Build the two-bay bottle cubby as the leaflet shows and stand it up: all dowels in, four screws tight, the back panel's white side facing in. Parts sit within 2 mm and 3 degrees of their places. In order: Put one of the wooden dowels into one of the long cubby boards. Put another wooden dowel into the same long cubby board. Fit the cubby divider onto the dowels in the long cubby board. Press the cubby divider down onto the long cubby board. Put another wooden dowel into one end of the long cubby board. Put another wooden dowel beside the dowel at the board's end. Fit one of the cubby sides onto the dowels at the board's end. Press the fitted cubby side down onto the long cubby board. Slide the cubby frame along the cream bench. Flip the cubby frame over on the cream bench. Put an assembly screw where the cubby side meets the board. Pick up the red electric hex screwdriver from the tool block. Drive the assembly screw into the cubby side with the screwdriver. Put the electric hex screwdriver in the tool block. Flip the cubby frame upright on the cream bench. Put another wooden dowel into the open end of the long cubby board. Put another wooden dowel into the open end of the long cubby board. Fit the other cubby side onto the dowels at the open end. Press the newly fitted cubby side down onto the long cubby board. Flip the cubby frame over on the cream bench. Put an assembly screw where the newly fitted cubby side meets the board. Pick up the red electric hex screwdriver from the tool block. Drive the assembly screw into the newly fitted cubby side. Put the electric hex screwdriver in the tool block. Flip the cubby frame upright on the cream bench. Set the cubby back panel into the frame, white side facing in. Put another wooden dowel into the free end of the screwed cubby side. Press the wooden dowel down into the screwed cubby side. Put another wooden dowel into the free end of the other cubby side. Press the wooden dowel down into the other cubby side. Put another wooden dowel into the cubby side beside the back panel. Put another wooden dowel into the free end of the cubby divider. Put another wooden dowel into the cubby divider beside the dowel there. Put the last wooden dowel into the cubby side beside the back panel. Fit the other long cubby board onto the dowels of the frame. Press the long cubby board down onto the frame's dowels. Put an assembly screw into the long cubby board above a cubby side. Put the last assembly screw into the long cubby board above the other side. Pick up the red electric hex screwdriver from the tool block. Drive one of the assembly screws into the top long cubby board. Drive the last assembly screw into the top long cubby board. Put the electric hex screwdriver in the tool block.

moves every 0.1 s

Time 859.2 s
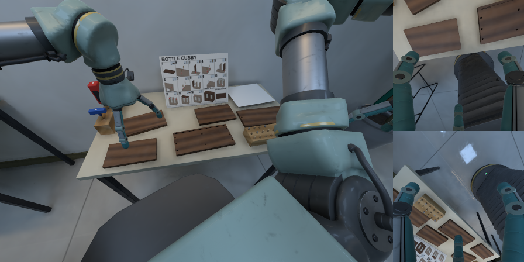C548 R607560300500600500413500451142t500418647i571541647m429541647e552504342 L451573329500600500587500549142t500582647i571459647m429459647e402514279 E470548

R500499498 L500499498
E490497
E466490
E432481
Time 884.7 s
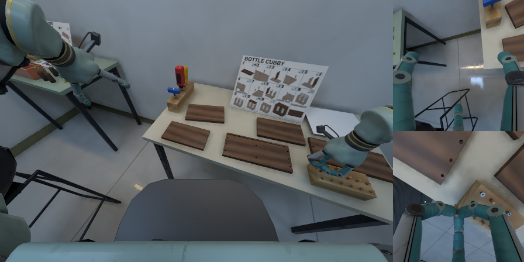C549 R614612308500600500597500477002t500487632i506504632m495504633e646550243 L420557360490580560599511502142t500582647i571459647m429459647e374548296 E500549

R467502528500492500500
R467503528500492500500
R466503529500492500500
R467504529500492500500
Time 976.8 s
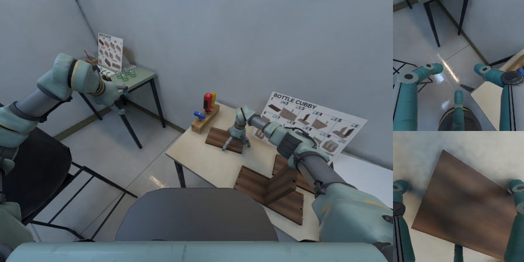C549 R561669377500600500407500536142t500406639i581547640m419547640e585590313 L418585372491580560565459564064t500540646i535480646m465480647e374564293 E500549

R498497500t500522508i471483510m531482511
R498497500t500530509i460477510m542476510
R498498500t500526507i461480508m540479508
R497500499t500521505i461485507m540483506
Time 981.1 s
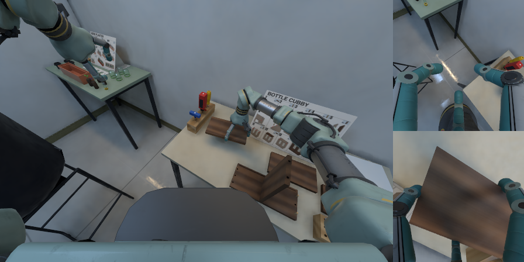C549 R560644378501600499407501536142t500426647i576535644m426535645e595577314 L419549371492580560565459564064t500540646i535480646m465480647e381534294 E500549

R509498496501500502500t501511502 B474452439
Rt501511502 B473449435
Rt501511502i456489506 B475452439
Rt501511502 L492501499 B479461450
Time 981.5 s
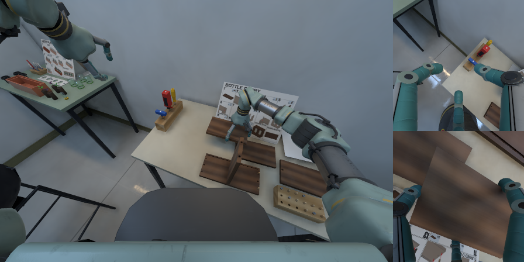C549 R558644378499600500407499536142t500426647i576535644m426535645e590577316 L418546371490579560566460564064t500540646i535480646m465480647e374534295 E500549

Rt501511502 B486474466
Rt501511502 B494488484
Rt501511502
Rt501511502
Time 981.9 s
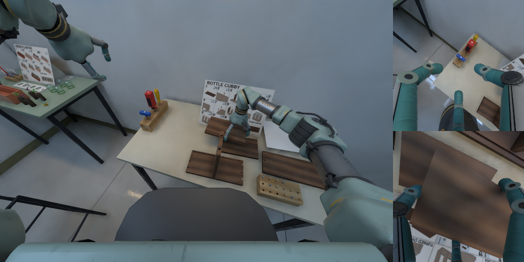C549 R557644379500600500407500536142t500426647i576535644m426535645e589577317 L416547373491580560565459564064t500540646i535480646m465480647e375535296 E500549

Rt501511502
Rt501510502i455490506
Rt501510502
Rt501510502
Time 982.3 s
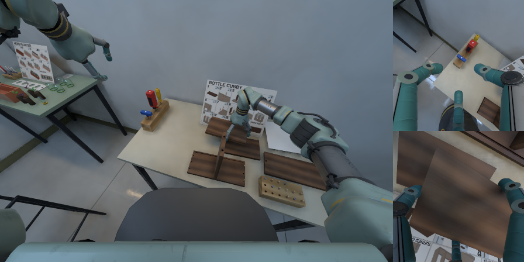C549 R558644378500600500407500536142t500426647i576536644m426535645e592577316 L418547372491580560565459564064t500540646i535480646m465480647e377534295 E500549

Rt501510502m545490506
Rt501510502
Rt501510502
Rt501510502
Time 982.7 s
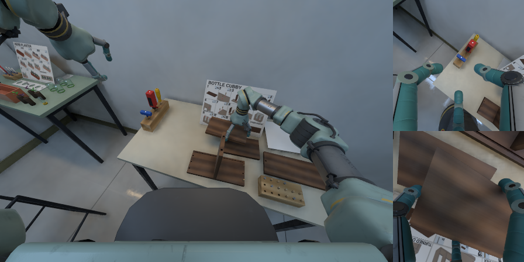C549 R558644378500600500407500536142t500426647i576536644m426536645e592577316 L417548372491580560565459564064t500540646i535480646m465480647e377534295 E500549

Rt501510502
Rt501509502
R501497498t501509502
R500490498t501509502
